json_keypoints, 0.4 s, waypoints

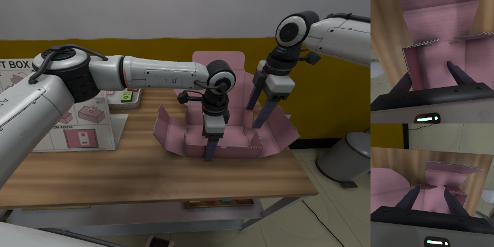R 556 -146 834, 3 1 -100, -99 -16 -3, 81. L 455 0 755, 0 0 -100, 98 19 0, 99. Base. Head 12 46. Camera 146 17 1170, 69 14 -72, 20 -98 0
{"right": {"points": [551.7, -147.2, 954.4, 605.6, -138.5, 836.2, 506.1, -154.4, 832.7]}, "left": {"points": [454.6, 0.4, 874.7, 513.2, 11.0, 754.6, 396.1, -11.2, 754.7]}, "base": [0.0, 0.0, 0.000], "head": [0.201, 0.800]}

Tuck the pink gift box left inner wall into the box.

{"right": {"points": [518.4, -154.0, 940.5, 564.3, -145.9, 819.1, 465.6, -161.7, 821.9]}, "left": {"points": [460.8, 1.9, 860.7, 514.4, 11.2, 738.1, 396.6, -10.5, 743.6]}}
